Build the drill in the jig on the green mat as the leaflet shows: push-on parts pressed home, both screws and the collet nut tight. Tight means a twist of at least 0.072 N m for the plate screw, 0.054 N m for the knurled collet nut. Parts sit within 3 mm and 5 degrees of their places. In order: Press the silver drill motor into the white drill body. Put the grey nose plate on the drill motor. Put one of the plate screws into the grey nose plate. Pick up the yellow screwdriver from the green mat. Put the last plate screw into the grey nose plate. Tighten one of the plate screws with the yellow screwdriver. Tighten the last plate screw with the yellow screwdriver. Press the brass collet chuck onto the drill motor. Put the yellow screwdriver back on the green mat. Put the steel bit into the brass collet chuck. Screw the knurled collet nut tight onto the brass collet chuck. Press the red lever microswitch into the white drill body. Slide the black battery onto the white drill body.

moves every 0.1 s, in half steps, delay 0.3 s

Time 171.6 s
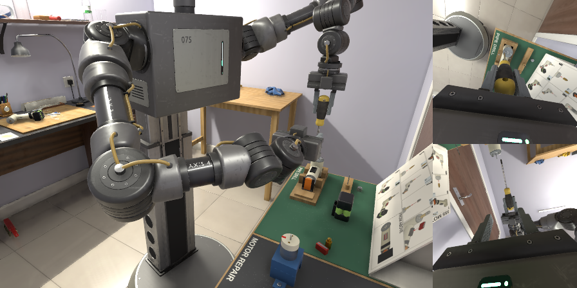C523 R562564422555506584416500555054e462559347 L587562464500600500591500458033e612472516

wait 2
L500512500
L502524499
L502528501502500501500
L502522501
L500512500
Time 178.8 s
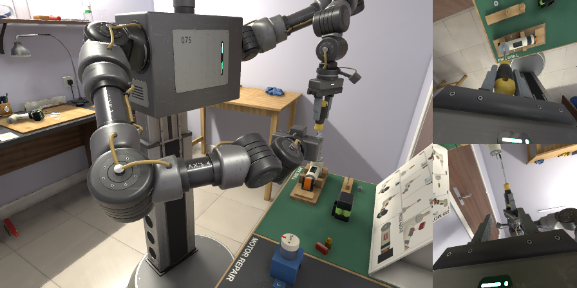C523 R562564422555506584416500555054e462559347 L586566464500600500409501459032e612474514

L501502502502628501500e503506503
L501502502501628502500
L501502502502628501500e502502501
L501502502500628500500
L502502501502628501500e502502501
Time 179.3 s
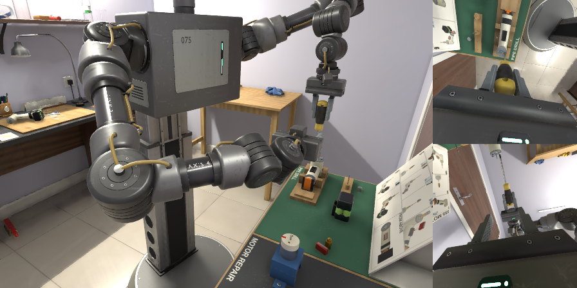C523 R562564421555506584416500555054e462559347 L586566464501600500423500564032e613475514

L502502501502618501500
L502502501502578501500
L502502501500534500500
hold
hold
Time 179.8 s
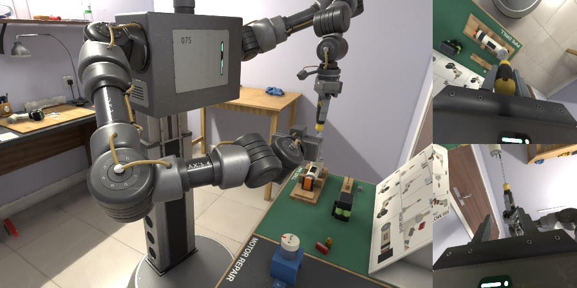C523 R562564422555506584416500555054e462559347 L587566465500600500511500599032e613476515

hold
L500496500501454498500
L499490502501410498500e494486498
L498490501500382500500e494484500
L498494501500376500500e496488499
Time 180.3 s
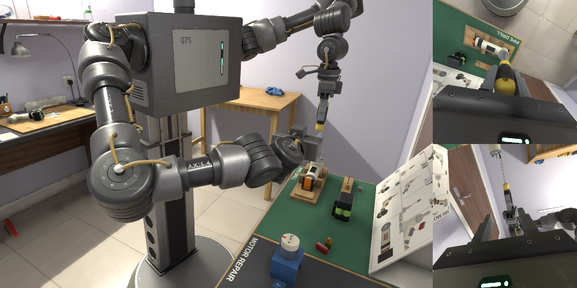C523 R562564422555506584416500555054e462559347 L587566465500600500535500594032e613476515

L498498499500372500500
L498500499500372500500
L498500499500370500500e498496499
L498500499500370500500
L498498499500372500500
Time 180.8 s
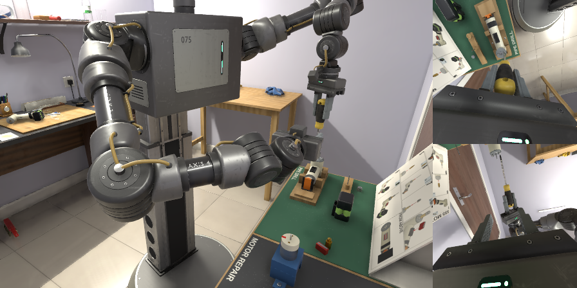C523 R562564422555506584416500555054e462559347 L586565465500600500445500584032e613474515

L499498498500372500500e498494499
L501498498500372500500
L501500498501372498500
L498500499501372498500e497494495
L498500499500372500500
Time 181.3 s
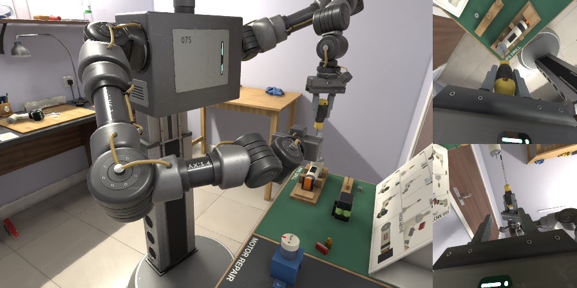C523 R562564422555506584416500555054e462559347 L586565464499600500401500487032e612474515

L501498498500370500500e496492499
L502498501500370500500
L502498501500372500500
L500500500500372500500e498496499
L500500500500370500500
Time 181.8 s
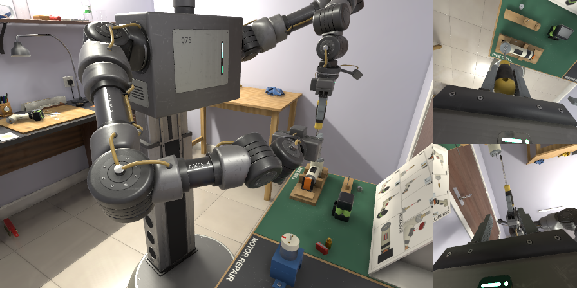C523 R562564422555506584416500555054e462559347 L586565464500600500467500405032e612473514

L500500500500372500500
L500498500500372500500e498494501
L502500501500380500500
L502506501500420500500
L500514500500474500500
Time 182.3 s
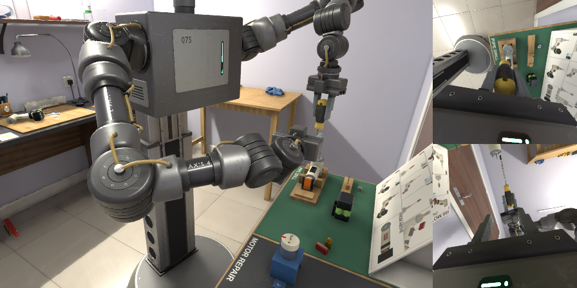C523 R562564422555506584416500555054e462559347 L586565464500600500570500429032e612472514

L498512499500542500500
L498504499500594500500e501502496
L498504499500622500500
L498504499500630500500
L498504499499630502500e502506501
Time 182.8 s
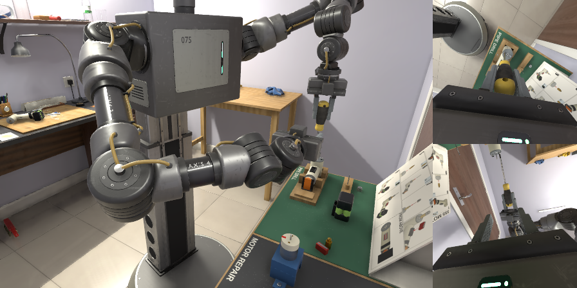C523 R562564422555506584416500555054e462559347 L587566464500600500595500467032e612472514

L498504499499628502500
L498504501499630502500
L498504501499630502500e501506502
L498504501499632502500
L498504501501630502500
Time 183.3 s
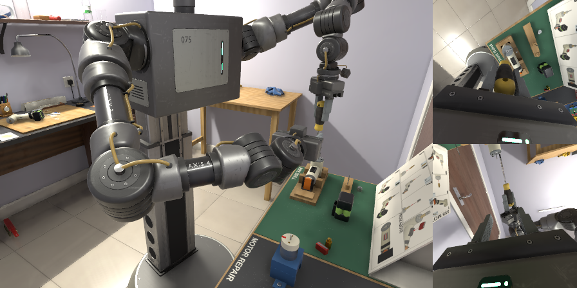C523 R562564422555506584416500555054e462559347 L586567464500600500517500402032e612473513

L499504502501630502500e501506502
L499504502501630502500
L499504504499632502500
L499504504499630502500e501506502
L499504502501630502500
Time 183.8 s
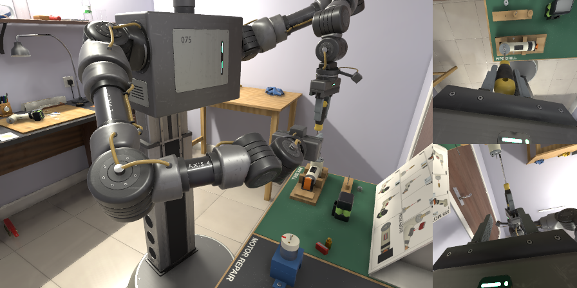C523 R562564422555506584416500555054e462559347 L586567464501600500427501432032e612474513

L499504502502630501500
L499504502502630501500e504506501
L501504502501630502500
L501504502501628502500
L501504502502628501500e502504501
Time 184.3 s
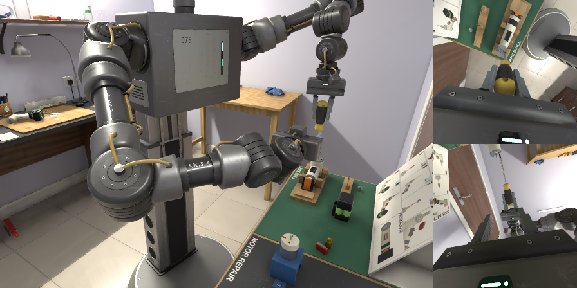C523 R562564422555506584416500555054e462559347 L586567464501600500410501545032e613475514

L502504501502630501500
L502504501502614501500
L502498501500536500500e499496502
L499490502500448500500
L499490502500394500500
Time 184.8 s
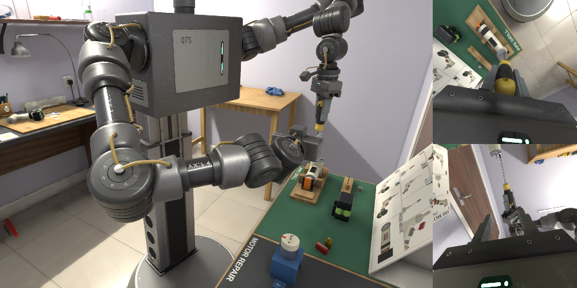C523 R562564422555506584416500555054e462559347 L586567464500600500489500599032e613476515

L498494501500376500500e496492501
L498498499500372500500
L498498499500372500500
L498498499500370500500e499496498
L498500501500372500500
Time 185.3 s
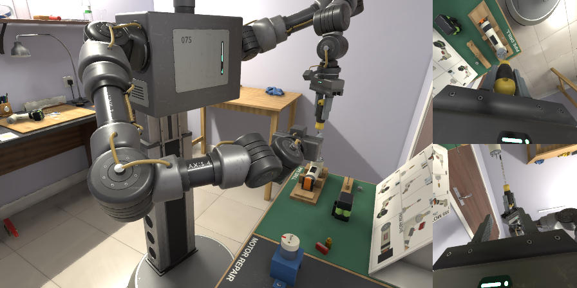C523 R562564422555506584416500555054e462559347 L587565465500600500475500597032e613475515

L498500499500370500500e497492497
L498500499500372500500
L501498498500372500500
L501498498500372500500e497496497
L501500498500372500500
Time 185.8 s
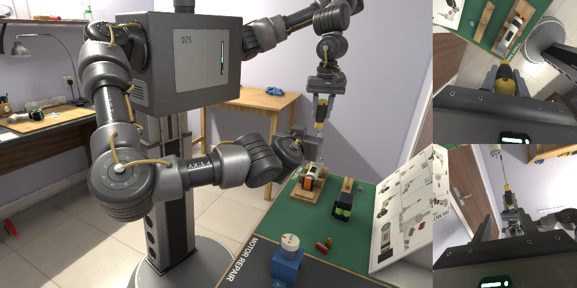C523 R562564422555506584416500555054e462559347 L586565465500600500400500509032e612474515

L499500498501372498500
L500500500501372498500e497494495
L500498500500372500500
L500498500500372500500
L500500500500372500500e498496499
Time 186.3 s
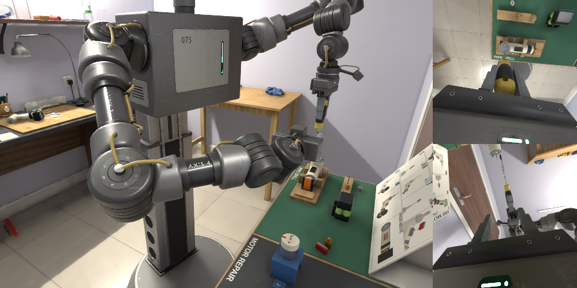C523 R562564422555506584416500555054e462559347 L586565464500600500438500421032e612473514

L502500501500372500500
L502498499500372500500
L500498500500370500500e498494499
L500500500500378500500
L500508500500420500500
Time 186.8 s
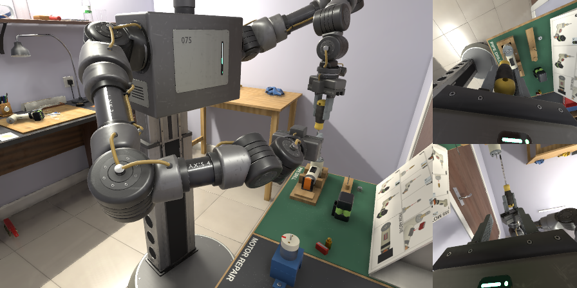C523 R563564422555506584416500555054e462559347 L586565464500600500543500410032e612472514

L500514500500466500500
hold
L499504502
hold
hold
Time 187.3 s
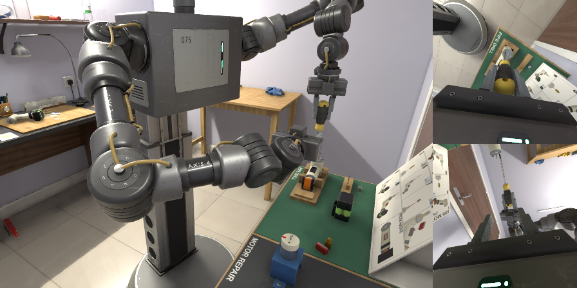C523 R562564422555506584416500555054e462559347 L587567464500600500598500479033e612472513

hold
L500504500500550500500
L500504500500600500500e501502498
L498504499500626500500
L498504499500628500500
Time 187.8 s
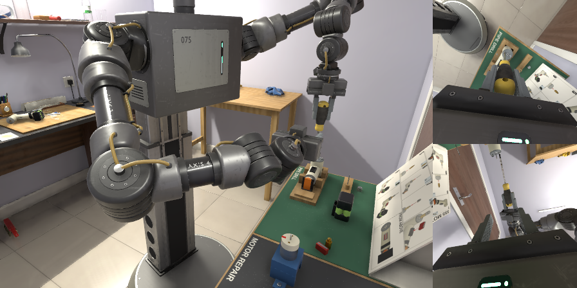C523 R562564422555506584416500555054e462559347 L587567464500600500598500479032e612472514

L498504499500630500500e501504498
L500506500501632502500
L499504502499632502500
L498504501499630502500e503506503
L498504501499628502500
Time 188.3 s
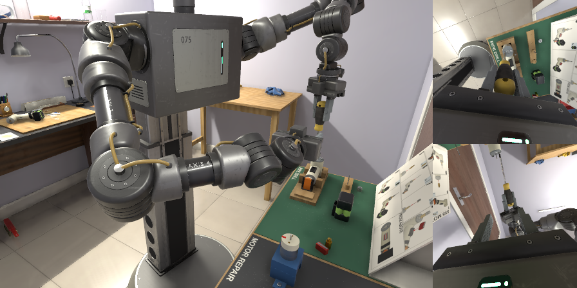C523 R562564422555506584416500555054e462559347 L586567464501600500549500413032e612473513

L498504501500630500500
L498504501499632502500e499506502
L499504502501632502500
L499504502501630502500
L499504504501630502500e503508503
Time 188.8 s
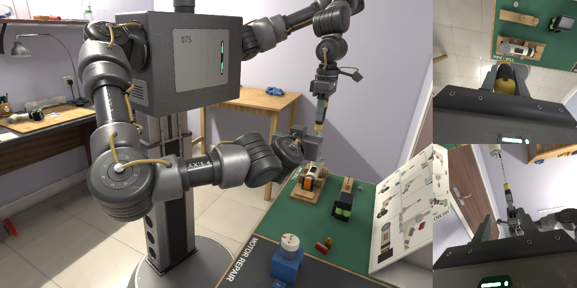C523 R562564422555506584416500555054e462559347 L586567464501600500444500417032e613474513

L499504504499630502500
L499504502501628502500
L501504502502630501500e502508499
L501504502502632501500
L501504502501630502500e501502502
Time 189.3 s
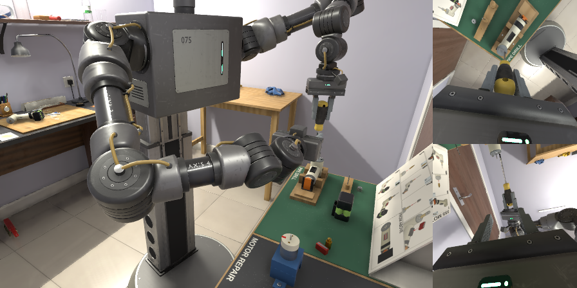C523 R562564422555506584416500555054e462559347 L586567464501600500401501513032e613475514

L501504502502630501500
L502504501502630501500
L502504501502614501500e501502498
L502498501502538501500
L499490502500450500500
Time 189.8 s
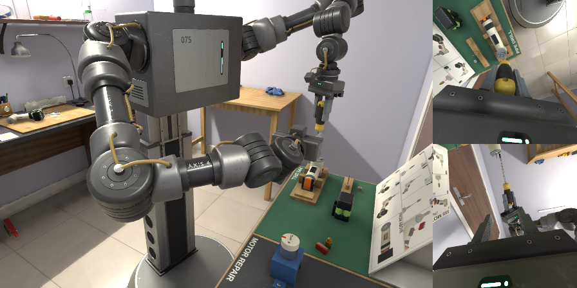C523 R562564422555506584416500555054e462559347 L586567464500600500467500594032e613475515

L499490502500394500500
L498494501500376500500e498492501
L498498501500372500500
L498498499500372500500
L498500499500370500500e498494499
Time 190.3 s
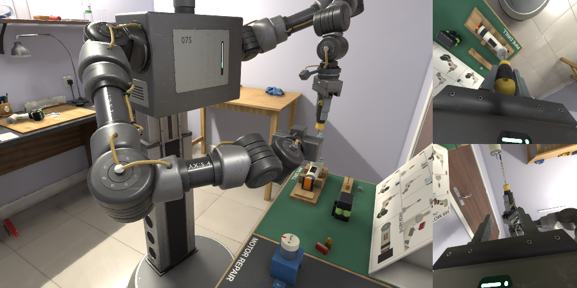C523 R563564422555506584416500555054e462559347 L587566465500600500496500600032e613475515

L498500499500370500500
L498498499500372500500
L499498498500370500500e497494497
L499500498501372498500
L499500498501372498500
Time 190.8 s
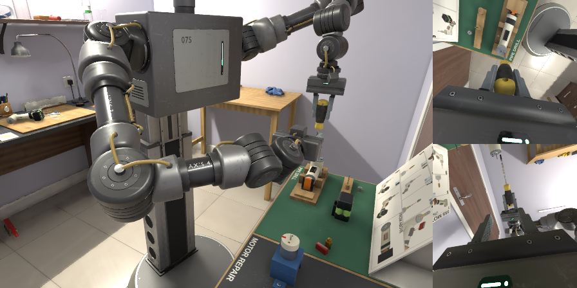C523 R563564422555506584416500555054e462559347 L586566465500600500409500542032e612474515

L500500500500372500500e498496499
L500498500500370500500
L500498500500372500500
L500500500500372500500e496496499
L502500499500372500500
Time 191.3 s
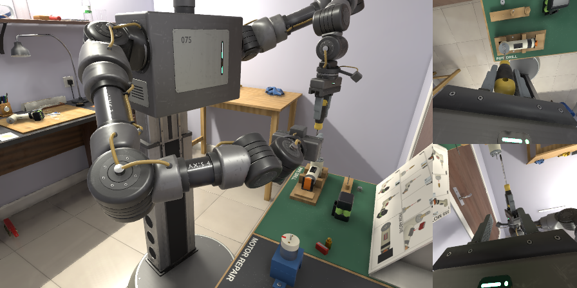C523 R562564421555506584416500555054e462559347 L586566464500600500430500429032e612473514

L502498499501370498500
L500498500500372500500e498496499
L500500500500370500500
L500500500500372500500
L500500500500378500500e498496499
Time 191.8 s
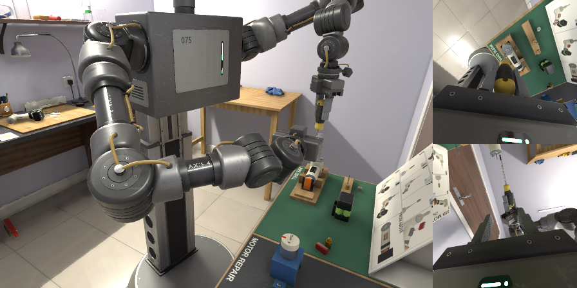C523 R562564422555506584416500555054e462559347 L587565464500600500532500405032e612472514

L499506502500420500500
L499512502500474500500
L500512500500542500500
L501506498500594500500
L500504500500622500500e502506499
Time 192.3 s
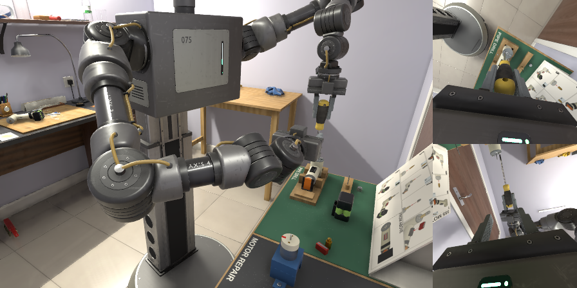C523 R562564422555506584416500555054e462559347 L587566464500600500597500476032e611471514

L500504500500628500500
L498504499499630502500e500504500
L498504499499630502500
L498504501499632502500
L498504501499630502500e503504503
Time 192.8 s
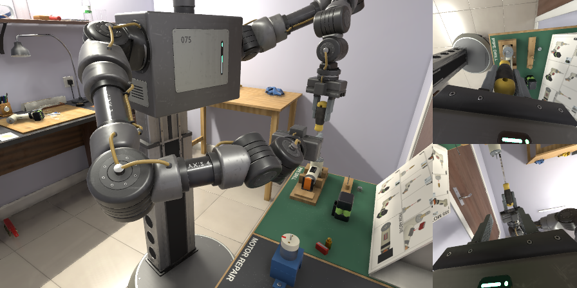C523 R562564422555506584416500555054e462559347 L586567464500600501558500418032e612473513

L498504501499628502500
L498504501499628502500
L499504502499630502500e503508505
L499504502499630502500
L499504502499630502500
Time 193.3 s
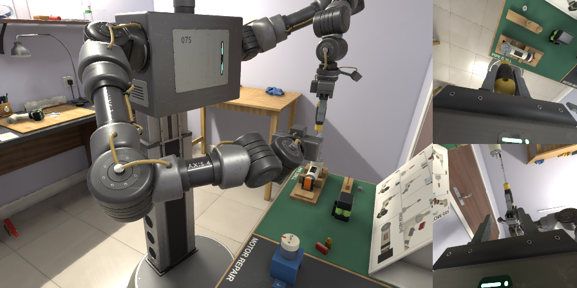C523 R562564422555506584416500555054e462559347 L586567464501600501453501412032e612473513

L499504502499630502500e500508500
L499504502501630502500
L499504502502630501500
L499504502502630501500e504504501
L501504502501630502500
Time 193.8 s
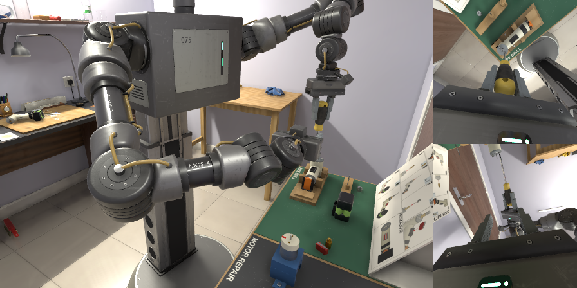C523 R562564422555506584416500555054e462559347 L586567464500600500400500502032e613475514

L501504502501630502500e501504502
L502504501502630501500
L502504501502630501500
L502504501502622501500e504504501
L502504501500580500500
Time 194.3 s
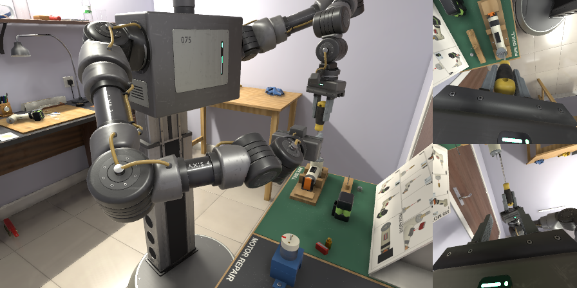C523 R562564422555506584416500555054e462559347 L586567464500600500457500590032e613476514

L501504502500534500500
hold
hold
hold
L500496500502458501500
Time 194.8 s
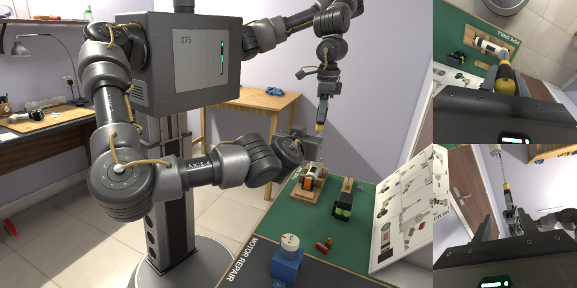C523 R562564422555506584416500555054e462559347 L587567464500600500534500594032e613476515

L500490500502412501500e496488501
L499490502500386500500e495488503
L498494501500382500500e497490503
L496498501500382500500
L498500499500380500500
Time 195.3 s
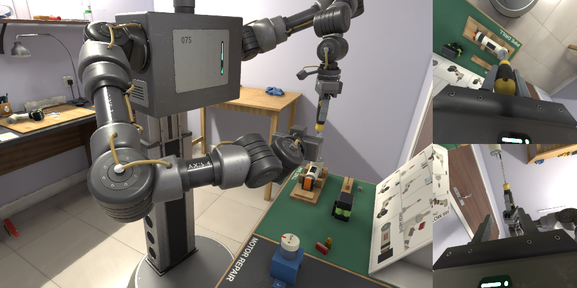C523 R563564422555506584416500555054e462559347 L587566465500600501507499600032e613476515

L498500499500380500500e498496499
L500500500500380500500
L498498499501382498500
L498498499501382498500e497494495
L499498498500382500500
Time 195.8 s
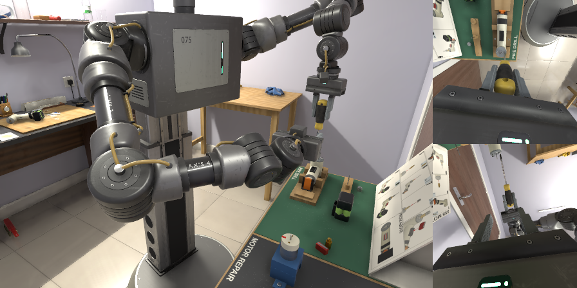C523 R563564422555506584416500555054e462559347 L586566465500600500418499557032e613474515

L501500498500380500500
L501500498500380500500e497494497
L500500500500380500500
L499498498500382500500
L498500499500390500500
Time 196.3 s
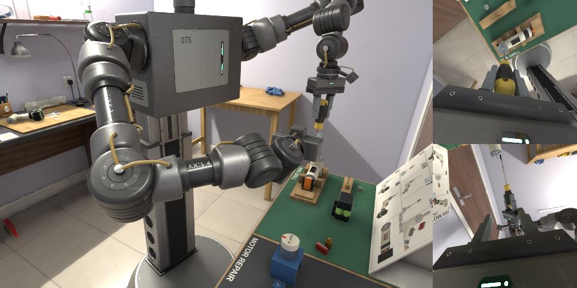C523 R562564422555506584416500555054e462559347 L586566464500600500408500460032e612474514

L500508500501426498500e500498494
L500514500501476498500
L500510500500536500500
L498504501499582502500
L499504502499606502500e503506505
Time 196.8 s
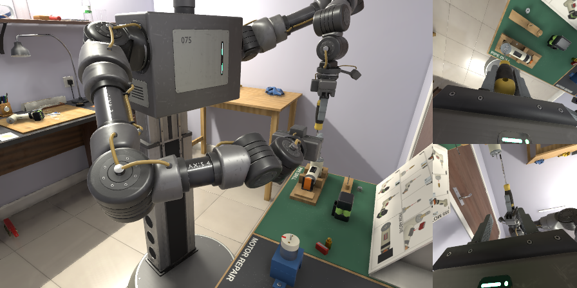C523 R562564422555506584416500555054e462559347 L586566464500600500473500404032e612473514

L499504502499614502500
L499504502499614502500
L499504502499614502500e503508505
L499504502501612502500
L499504502501614502500
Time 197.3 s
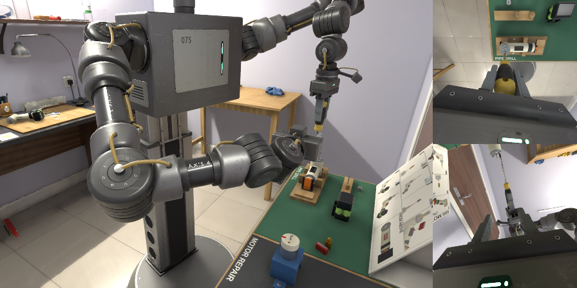C523 R562564422555506584416500555054e462559347 L586567464501600500424501435032e612474513

L499504502502614501500e502506499
L499504502500612500500
L499504502499614502500e499504502
L501504502501614502500
L502504501501616502500
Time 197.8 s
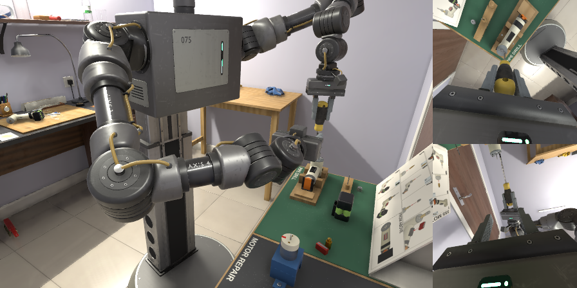C523 R562564422555506584416500555054e462559347 L586567464501600500403500524032e613475514

L502504501502608501500
L499504502502574501500e502502499
hold
hold
hold
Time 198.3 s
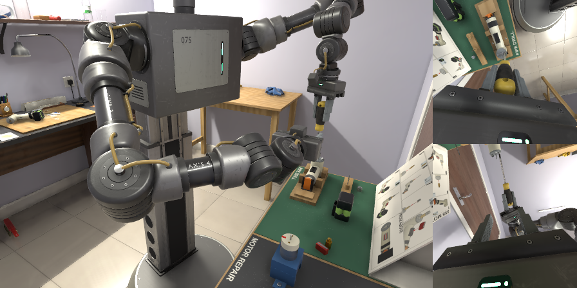C523 R562564422555506584416500555054e462559347 L587567464500600500455500589032e613476514

L499502502501488502500
L499498502501472502500
L499482502501466502500
L500464500500464500500
L502466499500442500500e489474509
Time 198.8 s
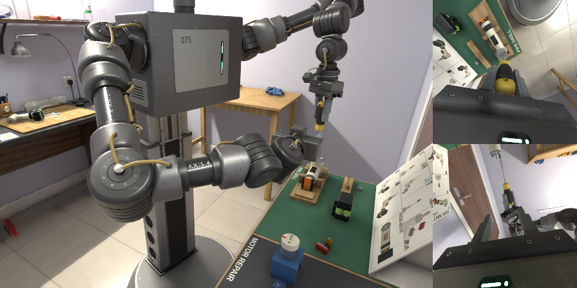C523 R562564422555506584416500555054e462559347 L587567464501600500474500597032e613476514

L503480497500412500500e493482504
L506494495500392500500e496492499
L506498495500386500500
L507500496500386500500
L505498497500388500500e497498497
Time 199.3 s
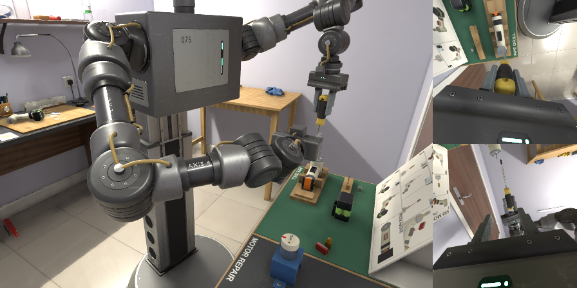C523 R562564422555506584416500555054e462559347 L587562464500600500432500573032e612472516

L505498497501386498500
L504498495501386498500
L506500495500386500500e499498498
L506500495500388500500
L505500497500386500500
